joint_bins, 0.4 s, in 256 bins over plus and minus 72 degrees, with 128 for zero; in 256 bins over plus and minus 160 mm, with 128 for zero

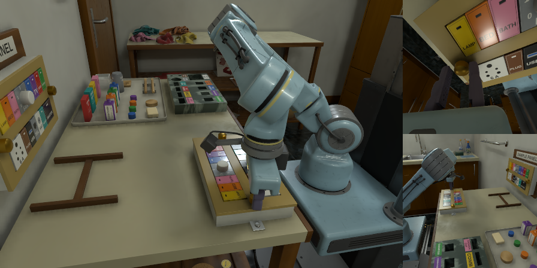R joints -158 -51 -85 114 -80 94 -103, 398 238 56, 0 1 -100, -26 -97 -1, 29. Torso joints 321. Camera 576 600 388, -17 -86 -48, -98 19 2

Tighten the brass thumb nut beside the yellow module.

127 124 129 126 123 133 56 102 129
